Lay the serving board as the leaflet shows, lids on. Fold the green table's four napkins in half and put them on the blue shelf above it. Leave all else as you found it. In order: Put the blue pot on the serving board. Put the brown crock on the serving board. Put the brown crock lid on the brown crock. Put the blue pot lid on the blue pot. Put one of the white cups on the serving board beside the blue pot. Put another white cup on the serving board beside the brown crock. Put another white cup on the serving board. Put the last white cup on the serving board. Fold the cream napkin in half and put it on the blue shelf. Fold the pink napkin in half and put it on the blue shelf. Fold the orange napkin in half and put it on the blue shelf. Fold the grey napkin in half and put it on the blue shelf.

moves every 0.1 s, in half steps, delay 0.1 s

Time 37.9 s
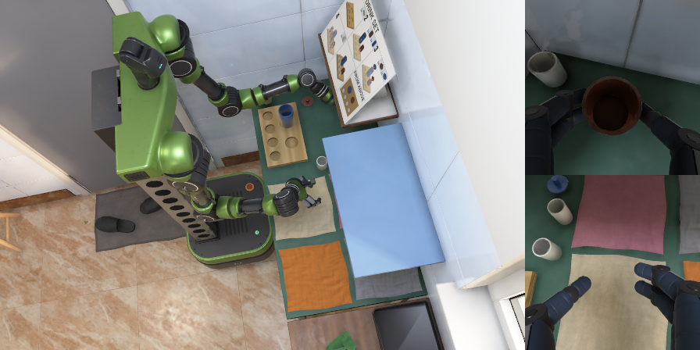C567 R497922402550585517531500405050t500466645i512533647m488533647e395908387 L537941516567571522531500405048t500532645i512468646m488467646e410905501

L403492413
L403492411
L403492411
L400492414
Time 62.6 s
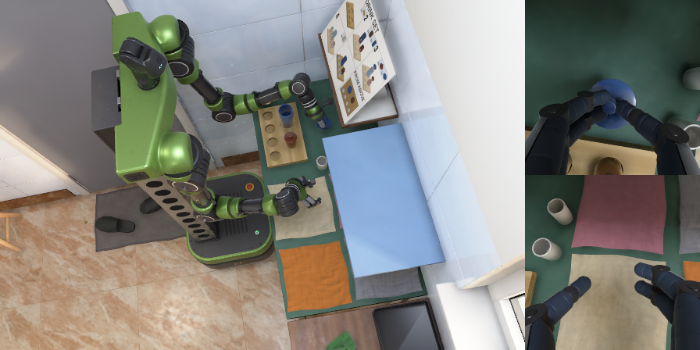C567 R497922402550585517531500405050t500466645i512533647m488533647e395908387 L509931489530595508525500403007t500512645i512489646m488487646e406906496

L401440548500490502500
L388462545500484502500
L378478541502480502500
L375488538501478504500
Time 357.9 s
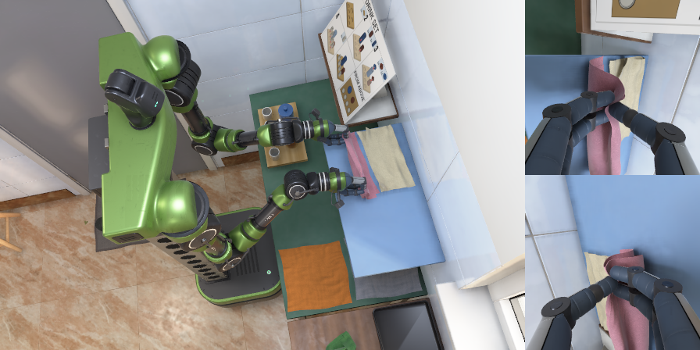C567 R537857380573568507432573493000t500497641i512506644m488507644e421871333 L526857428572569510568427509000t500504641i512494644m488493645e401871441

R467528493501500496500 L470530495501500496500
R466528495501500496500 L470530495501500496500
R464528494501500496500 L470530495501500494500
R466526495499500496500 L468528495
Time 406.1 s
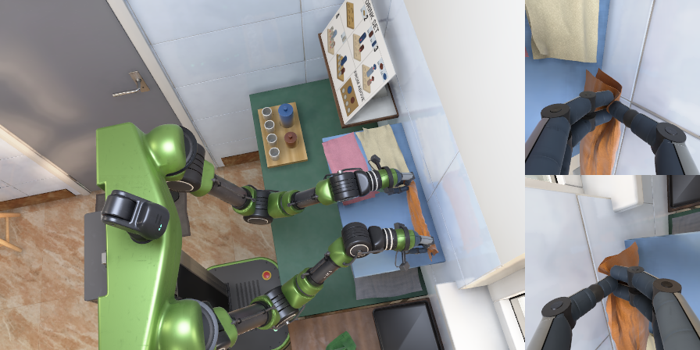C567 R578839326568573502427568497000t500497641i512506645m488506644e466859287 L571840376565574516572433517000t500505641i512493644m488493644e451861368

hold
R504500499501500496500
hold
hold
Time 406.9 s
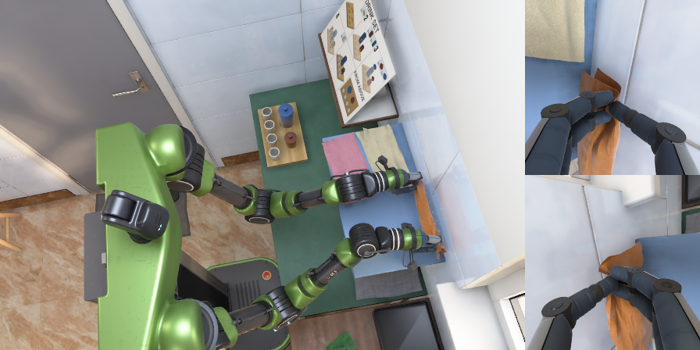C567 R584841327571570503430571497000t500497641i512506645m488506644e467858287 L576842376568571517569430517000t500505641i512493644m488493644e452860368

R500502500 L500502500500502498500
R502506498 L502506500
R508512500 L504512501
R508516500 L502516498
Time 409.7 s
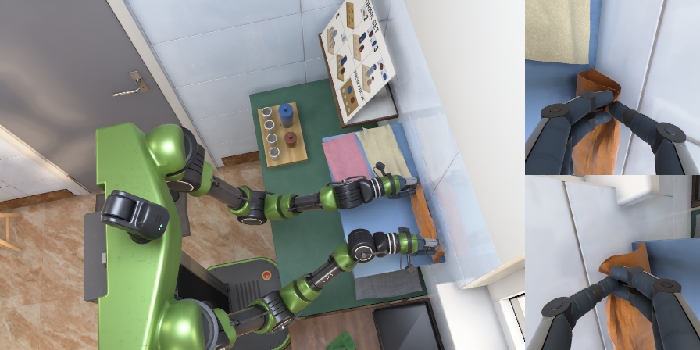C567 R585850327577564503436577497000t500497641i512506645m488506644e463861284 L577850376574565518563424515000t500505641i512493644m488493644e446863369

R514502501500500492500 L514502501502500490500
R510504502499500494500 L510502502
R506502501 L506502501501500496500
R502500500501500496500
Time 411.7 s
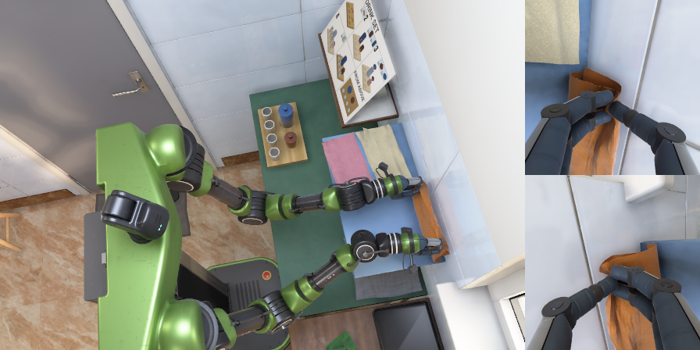C567 R588851328580560503440580497000t500497641i512506645m488506644e463861284 L580851377577561519559420514000t500504641i512492644m488493644e446863369

R494516499502500502500 L494516499
R491522496 L490522498
R485526495501500504500 L482526496502500502500
R477528495 L477528495
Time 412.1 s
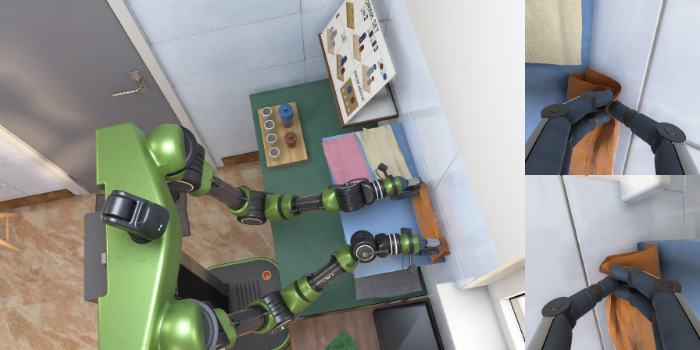C567 R588853328580560503440580497000t500497641i512506645m488506644e462861283 L580853377578560519558420514000t500504641i512492644m488493644e445864369

R470528495499500504500 L471528494499500504500
R468528495 L468528495
R466528495499500504500 L466528495499500504500
R467528493 L466528495
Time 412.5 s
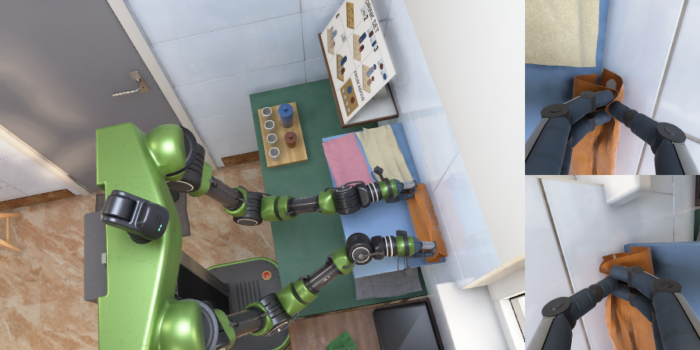C567 R584857327578562503438578497000t500497641i512506645m488506644e459863282 L576857376577561519560421514000t500504641i512492644m488493644e441865369

R466526495 L466526495
R465526492499500504500 L466526495499500504500
R464524494 L466524495
R464524494501500504500 L464524494499500504500
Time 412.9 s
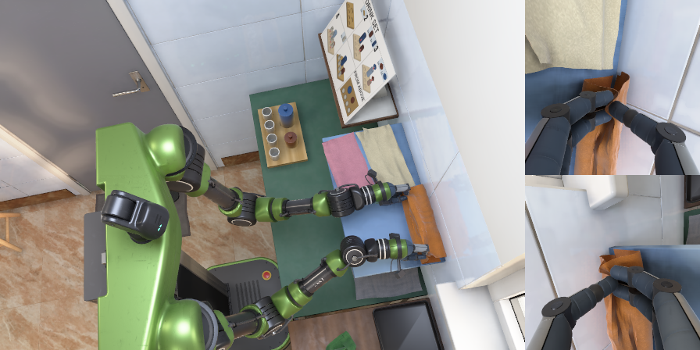C567 R579862326577563503437578497000t500497641i512506645m488506644e455865280 L571861375576563519561422514000t500504641i512492644m488493644e436867369

R464522494 L464522494499500504500
R467518493501500504500 L466518495
R473514494499500504500 L472514496499500504500
R479510495 L478510497
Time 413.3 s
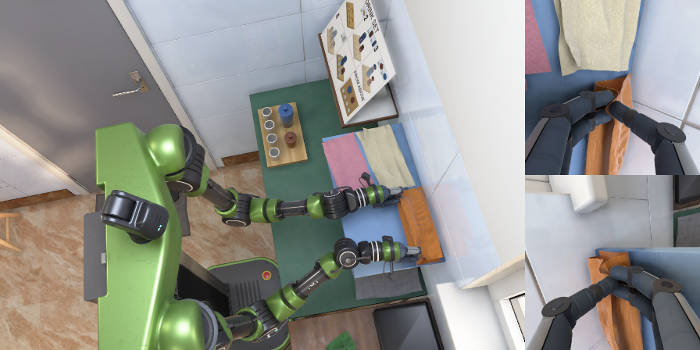C567 R574865325576565504435576497000t500497641i512506645m488506644e450867277 L566865374574564518562423515000t500504641i512492644m488493644e431868369

L486506497
L492502498
hold
R496498499
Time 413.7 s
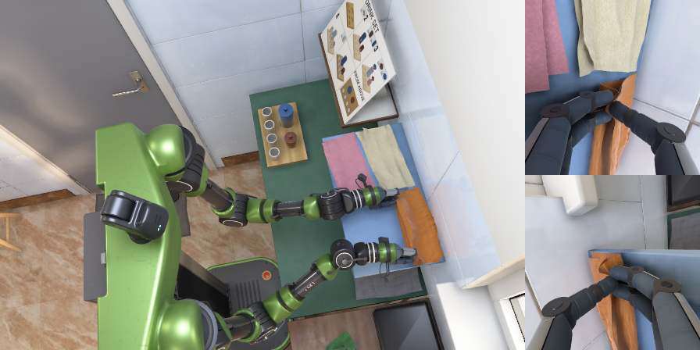C567 R572867325575566503434575497000t500497641i512506645m488506644e449867277 L564867374574565518564424515000t500504641i512492644m488493644e429869369

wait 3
R498498500
hold
R496498499 L496500499
R492498498 L492500498
R486500497 L490500498500500502500
R482500496500500502500 L488500497
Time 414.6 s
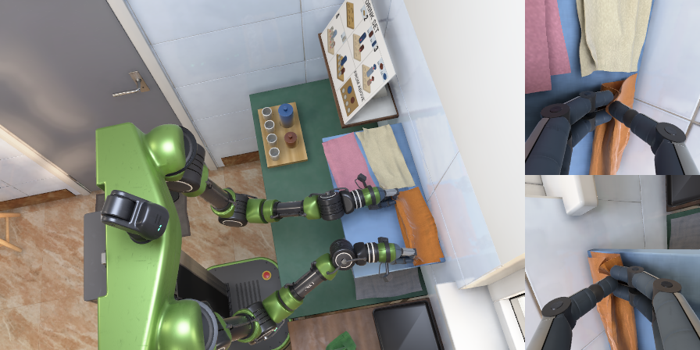C567 R571867325575566503434575497000t500497641i512506645m488506644e448867276 L563867374574565518564424515000t500504641i512492644m488493644e429869369

R480500498 L486500497
R480500498 L486500497498500502500
R480502498 L486500497
R482500496 L488500497498500502500
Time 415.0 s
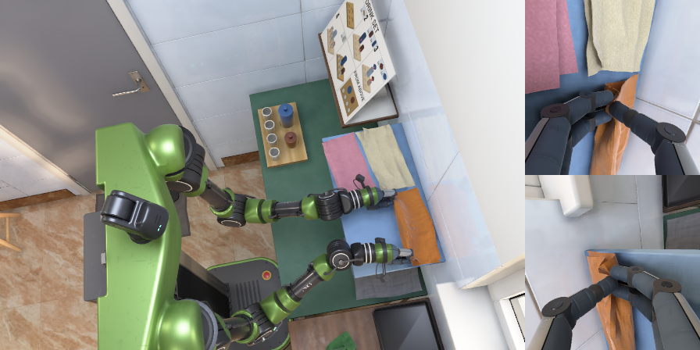C567 R569867324575566503434575497000t500497641i512506645m488506644e447868276 L562867374573566518564425515000t500504641i512492644m488493644e427869369

R486500497 L490500498500500502500
R490498498 L492500498
hold
R496498499502500502500
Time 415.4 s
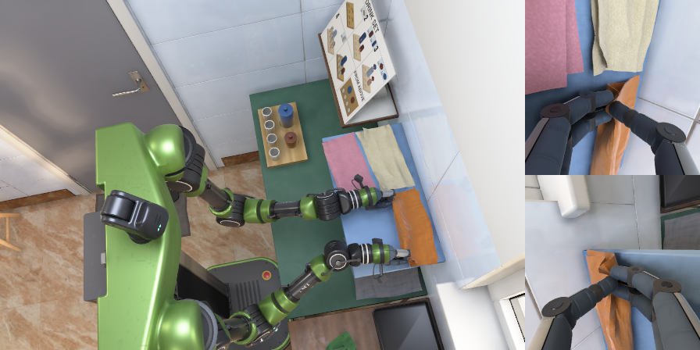C567 R567867324575567503434575497000t500497641i512506645m488506644e445868275 L560867373572567517565426516000t500504641i512492644m488493644e426869369

hold
hold
R498498500500500500500
hold
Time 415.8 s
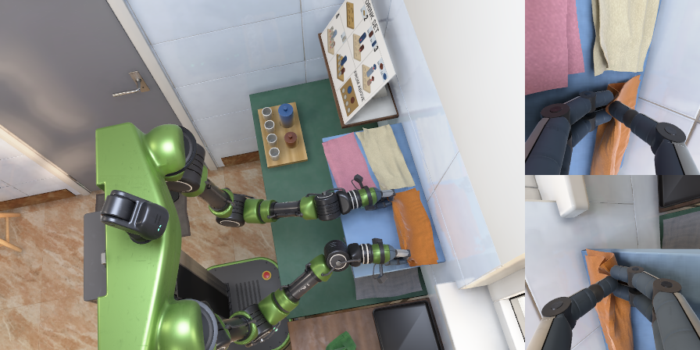C567 R567867324574567504433574497000t500497641i512506645m488506644e445868275 L560868373572567517565426516000t500505641i512492644m488493644e426869369

Rt500514492i500487493m500487494 Lt500487493i500513494m500513494
R496498499498500498500t500504498i500494497m500494498 L498496500t500495499i500506498m500506498
R497498497t500491503i500505501m500505501 L498494500t500508503i500495501m500495501
R497498497t500486504i500509501m500509502 Lt500512504i500492502m500492502
R497496497t500483504i500513501m500513502 L496494499t500516504i500489502m500488502
R496494499t500489502i500509501m500509501 L496494499t500510503m500491502
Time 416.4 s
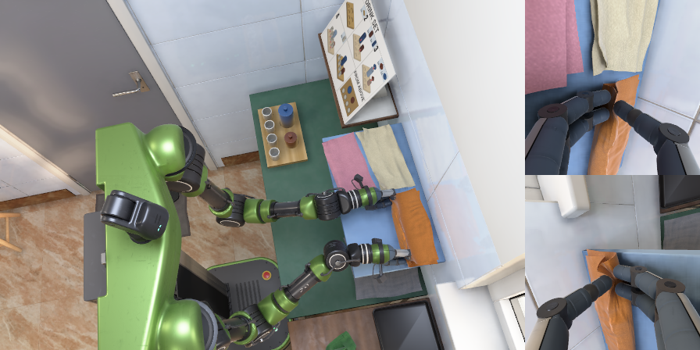C567 R567867324575567503434575497006t500488644i512512646m488512646e445868275 L560867373572567517565426516008t500512644i512488646m488488646e426869369

R494494499m500506501 L494492499t500505501
R490494498m500505501 L490492498m500498500
R486496497 L486494497
R480496496m500502500 L480496496
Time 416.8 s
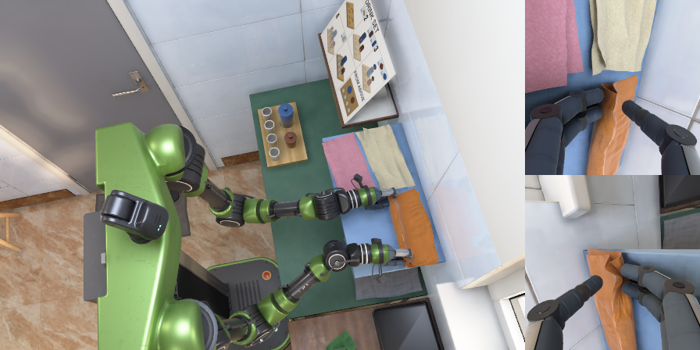C567 R566866324575567503434575497021t500480645i512518646m488519647e445868275 L560866373572567517565426516022t500520646i512481647m488481647e426869369

R474498496m500499500 L474498496
R468498495500500502500m500499500 L468498495500500502500
R464496494501500504500i500501500 L462498494499500504500t500501500
R461496493501500506500 L461496493499500506500
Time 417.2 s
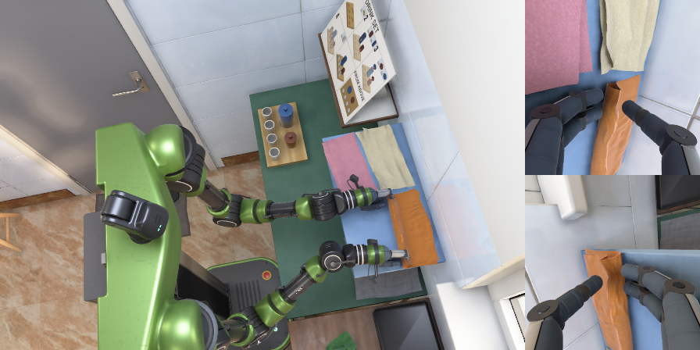C567 R562866323574567503433574497022t500480645i512518646m488519647e443869273 L556866373572567517565426516022t500520646i512481647m488481647e424870370

R459494493500500508500t500498500i500503500m500502500 L459494493498500508500t500502500i500498500m500498500
R457492492500500510500 L457492492498500510500
R457484492499500512500t500496500i500504500m500504500 L457484492497500512500t500503500i500496500m500496500
R457478492499500512500 L457478492497500512500
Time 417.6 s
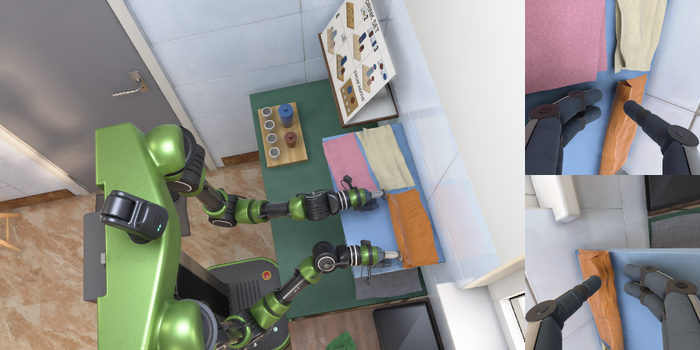C567 R556866322571570503430571497025t500478645i512521646m488521647e440869272 L550865372569570517568429517025t500522646i512480647m488480647e420870370

R462476494500500510500t500498500m500502500 L464476494497500512500
hold
R486490499499500504500 L486490497
L494496499
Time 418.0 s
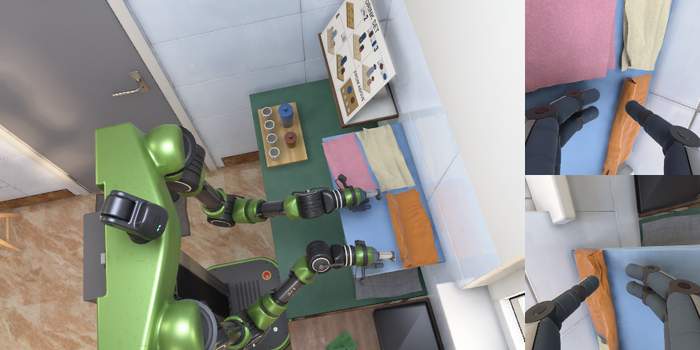C567 R551863321568573503427568497030t500476645i512523646m488523647e438870271 L545862371565574516572433517030t500524646i512477647m488477647e419870370

R498498500
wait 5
L498498500
hold
hold
R502492500501500504500t500502500i500499500m500498500 L502492498499500504500i500501500m500501500
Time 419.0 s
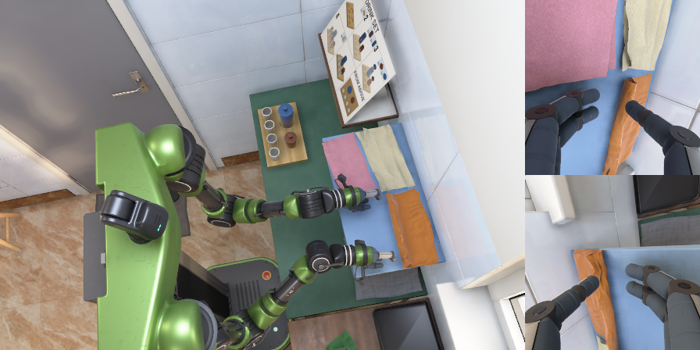C567 R551863321567574503426567496030t500476645i512523646m488523647e439870271 L545862371565575516572433517030t500524646i512477647m488477647e419870370

R507484504500500508500t500506498i500496499m500495498 L509484498498500508500t500499500
R517474506501498515500t500503499i500498499m500497499 L519474496497502514500t500495499i500504499m500504499
R527468508500498520500t500508497i500493498m500493498 L528468496496502520500t500496500i500504500m500503500
R535464510498498526500t500500501i500500501m500500501 L538464496495502523500t500495498i500504499m500504499
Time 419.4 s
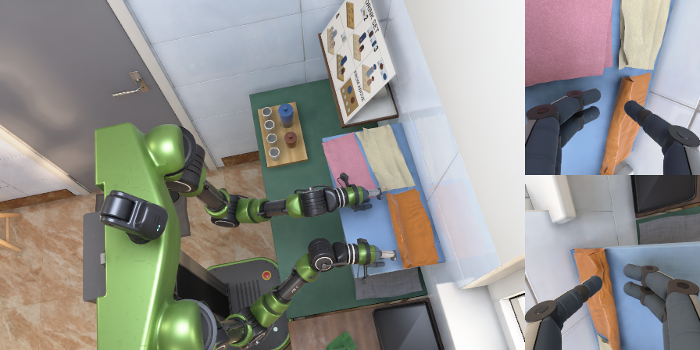C567 R552860322564577503423564496023t500480644i512521646m488520646e441869273 L546860371562577515575437518026t500521645i512479646m488479646e422870369

R542464513497498530500t500506498i500495499m500495499 L544464495494504527500t500488496i500509497m500509497
R550474515499496533500t500498502i500500501m500500501 L552474495494504529500t500498500i500501500m500501500
R558484517499496533500t500501500i500498500m500498500 L561484495493504531500t500494499i500505499m500504499
R562494516499496533500t500508497i500493498m500493498 L564496496493504531500t500503503i500499502m500499502
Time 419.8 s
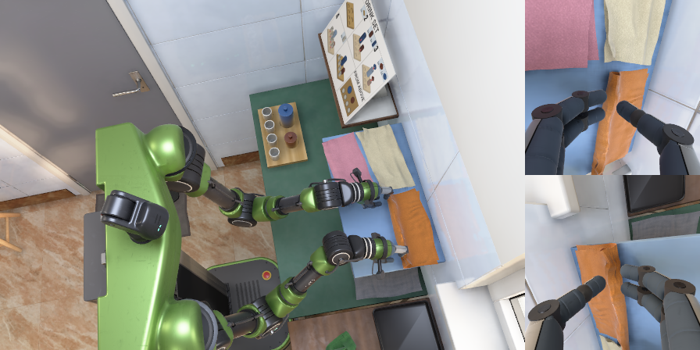C567 R559856324551586503414551495017t500483644i512518646m488517646e453865280 L553856370550586511584449518013t500514644i512484645m488484645e437866368

R564500516497496530500t500502501i500497501m500497501 L568500497493504531500t500498500i500502500m500502500
R566506517497496530500t500501502i500498501 L570506499494504529500t500490496i500508498m500508498
R566510517498496526500t500501501i500499500m500499500 L569510501494504525500t500499500i500501500m500501500
R559522513500496520500t500499501i500500501m500501500 L561520501496504520500t500494498i500505499m500505499
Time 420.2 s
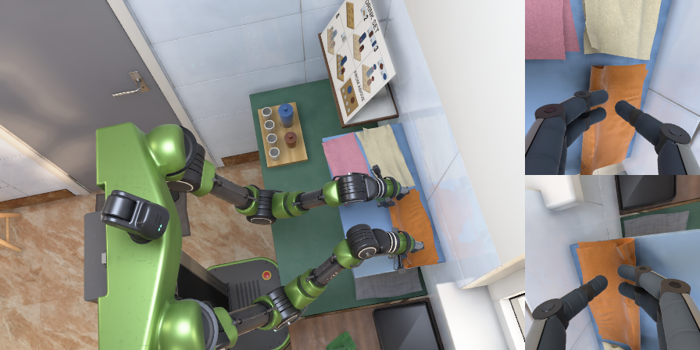C567 R569857327536593503407536492012t500485645i512515646m488514646e468858287 L564857370535593507591464518004t500509643i512489645m488488645e454859368

R547530510 L549528503t500507503i500497502m500497502
R530536505i500500501m500501501 L530534503
R512534503 L512532501
R496524499 L498524500
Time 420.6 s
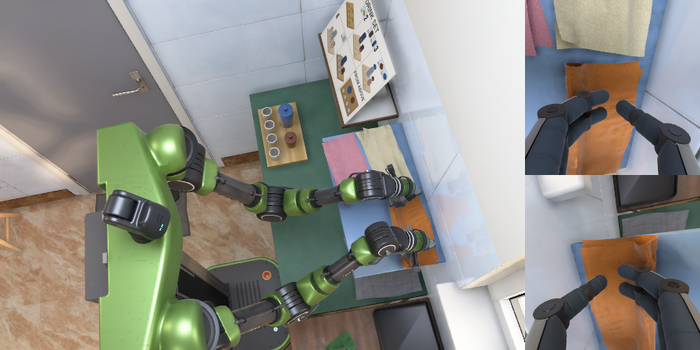C567 R576862329529596503405529491012t500485645i512514647m488514646e475853289 L572861370529596505594471517010t500514645i512487646m488487646e463854368

R488516497 L488516497
R482508498 L482506496
R478504497 L477504495
R474504496 L474504496
